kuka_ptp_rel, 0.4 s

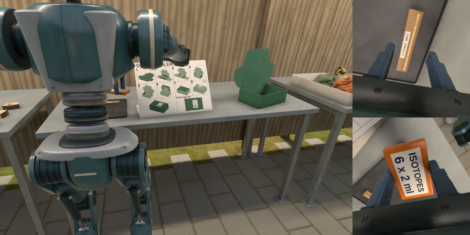R joints 70 28 -79 117 75 -98 19, 355 -58 157, 1 1 -100, -93 37 0, 54. L joints 80 14 -91 58 83 -82 -40, 577 91 111, 0 1 -100, 100 10 0, 51. Torso joints 420. Base. Camera -683 -195 475, 90 -13 -42, -14 -99 1

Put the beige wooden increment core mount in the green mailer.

R: GRIP(48.5)
L: PTP_REL {A1 -2.58, A2 -3.14, A3 -0.51, A4 -4.23, A5 -1.34, A6 2.38, A7 -1.27}
L: GRIP(48.2)
